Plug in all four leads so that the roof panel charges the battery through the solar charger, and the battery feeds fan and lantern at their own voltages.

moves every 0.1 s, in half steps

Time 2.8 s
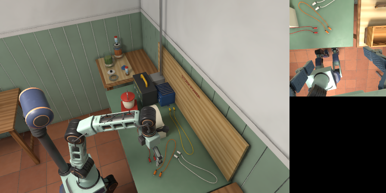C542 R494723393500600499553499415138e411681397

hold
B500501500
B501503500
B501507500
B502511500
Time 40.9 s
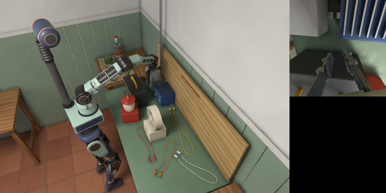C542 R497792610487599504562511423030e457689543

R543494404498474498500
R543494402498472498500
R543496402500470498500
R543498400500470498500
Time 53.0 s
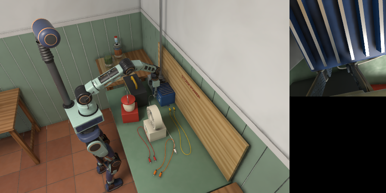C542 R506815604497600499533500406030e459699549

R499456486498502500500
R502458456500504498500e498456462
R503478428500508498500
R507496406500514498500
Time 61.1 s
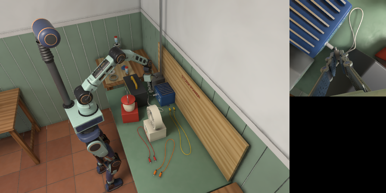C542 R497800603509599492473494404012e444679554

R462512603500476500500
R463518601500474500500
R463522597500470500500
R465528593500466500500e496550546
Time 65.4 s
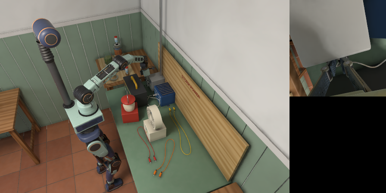C542 R492816642513599495533491406012e443709577

R516496505
R515498507
R513498507502500498517
R508498505
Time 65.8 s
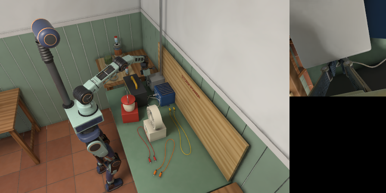C542 R492816642511599494533490406013e443712578

R502498502
R494500497
R494496497
R491476493
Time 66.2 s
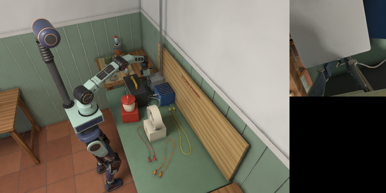C542 R492815643512599495533491406029e443710577

R488450483500496500500
R492432459502488500500e506414454
R500432436502482500500e512406435
R510440419502476502500
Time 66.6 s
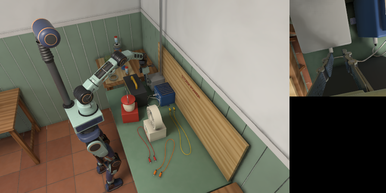C542 R491802634513599497541492409029e444693568

R514450413502472502500
R524456410500468502500
R530460410500466502500
R534468417500464502500
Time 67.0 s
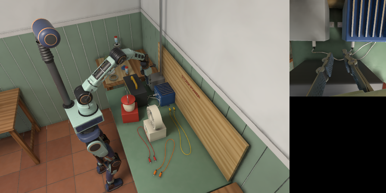C542 R495792615513599501561493421029e446678551

R537472423500464502500
R541476425500466502500
R543478426500466502500
R543482428502464502500e521498430
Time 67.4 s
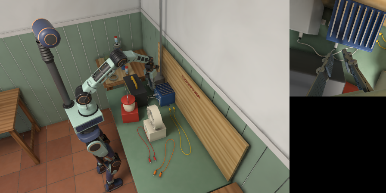C542 R504787598511599505580494440029e449674536

R545486430502464502500e522504432
R547492426500466500500e520510436
R547498428500466500500e520516440
R547504428500464502500e523522444
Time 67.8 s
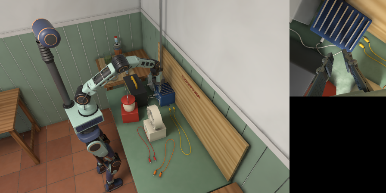C542 R513785584509599507592495460029e453676521

R548512432500464502500
R552526439500464502500
R551538448502464500500
R552552461502464500500
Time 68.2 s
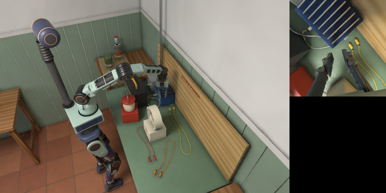C542 R525790569504599510599497490029e460684512

R553566471500466502500
R552578485500466502500
R547582492500468502500
R539570496500476500500
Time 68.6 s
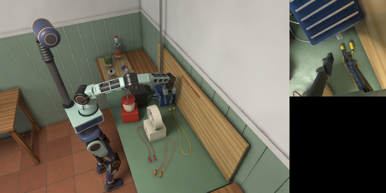C542 R535803565499599511599500513029e468704513

R528552499498482500500
R516526501
R506508503500498498500
R502498500500500498500
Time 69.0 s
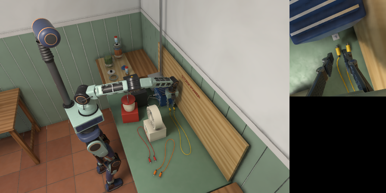C542 R540813565497599510597500524029e470713516

R500498498
R500502500
R500518498
R498536498500502500500
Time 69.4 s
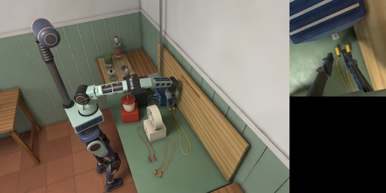C542 R540814564498599510597500524029e470714516

R498550500
R500552498
R500542498
R500530500
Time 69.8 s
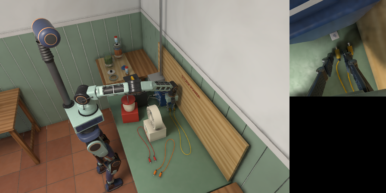C542 R540823564497599510597500523029e471720517

R500514502
hold
R500504500500500500471
hold
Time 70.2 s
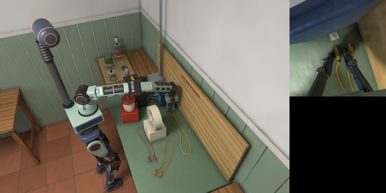C542 R540826564498599510597500523029e471721518

hold
hold
R498502502
hold
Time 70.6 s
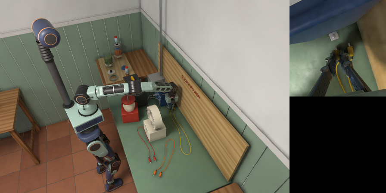C542 R540826564498599510597500523012e471721518

hold
hold
R496478502500504500500
R490454501500510500500e496460480
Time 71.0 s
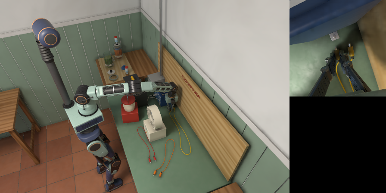C542 R540825564498599510598500522012e471720517

R482446498500520500500e492446475
R470460497500532502500
R456474496500546502500
R442484495500556502500
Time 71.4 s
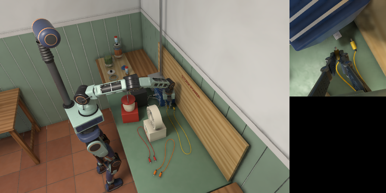C542 R533816564501599510600499498012e469706512

R430488492500562502500
R424488493500564502500
R421492503500562502500
R424494519500564502500
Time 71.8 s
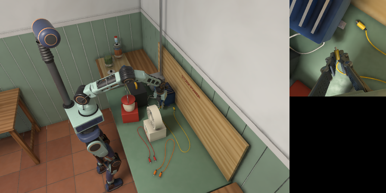C542 R520814562505599509591499458012e462688513

R440494539498564502500
R459494556498562502500
R474500568500562502500
R486506569500558502500
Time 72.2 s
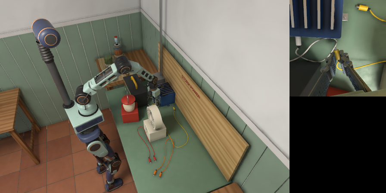C542 R507813574509599506557500418012e456680529

R491510557500546502500e492512560
R492514541500532500500e496512542
R494510520500518498500e498506522
R499504506e499502508
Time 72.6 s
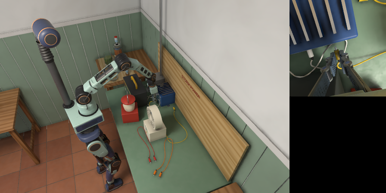C542 R506815583510599503534499406012e454683539

hold
hold
R504488502499502508500
R508476505497502512500
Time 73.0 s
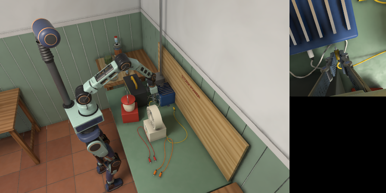C542 R506814583508600503533500406012e455683539

R515480507497500514500
R517492508497500514500
R514502503495500512500
R508508503497500510500
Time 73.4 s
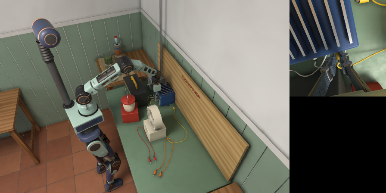C542 R509811584499600500533500405012e458689538

R502520502
R500534500
R500538500
R500536500
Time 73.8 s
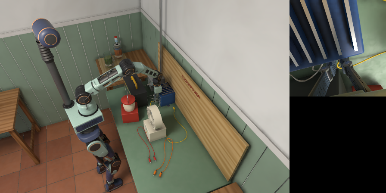C542 R509818585496600499533501405012e461694540

R500530500
R498522498
R494510497
R486502495500500498500
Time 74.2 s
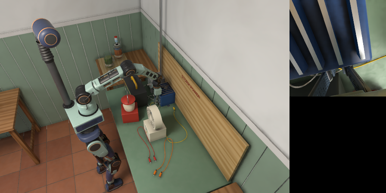C542 R509823585496600499533501405012e461697540

R484492495500500496500
R484484495501500492500
R488476495503500488500
R494472497505500486500
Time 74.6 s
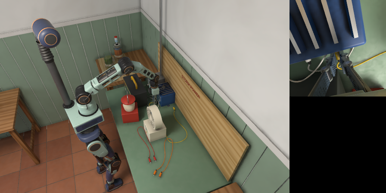C542 R506820583502600501533500405012e458689540

R500472498505500488500
R502478500503500492500
R502488500500500496500
R502496502500500498500
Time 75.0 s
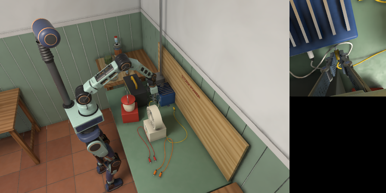C542 R506815583509600503533500405012e455683539

hold
hold
R509498495
R517498494500502500500
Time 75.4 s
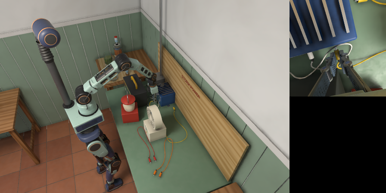C542 R507815583509600503533500405012e455683539

R516498495
R512502503
R512506505
R514508505
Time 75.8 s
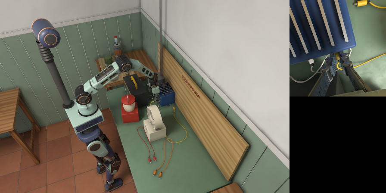C542 R510815583509600503532500405012e456685539

R516504505
R518500506500500498500
R525498508
R529498509
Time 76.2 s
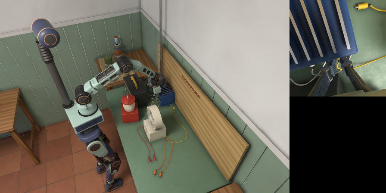C542 R512816584508600502532500405012e457688540

R525498508
hold
R514500505
R504500500
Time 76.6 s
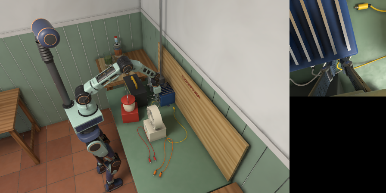C542 R512816584508600502532500405012e458688540

R500500500
R496500498
hold
hold
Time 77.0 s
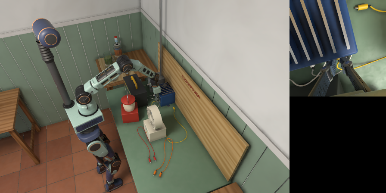C542 R512816584510599503532500405012e457687540

R506500503
R514500503
R516500503
R514500503502500498517
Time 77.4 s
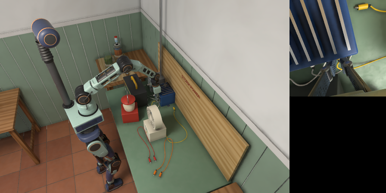C542 R512816584508600503532500405012e457688540

R508500503
R502502500
R494502499
R494496499
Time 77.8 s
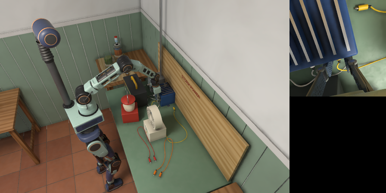C542 R513816584509600504532500405029e457687539

R492474503
R485456509
R476458524498500502500e484476503
R472474542498500504500e489492515
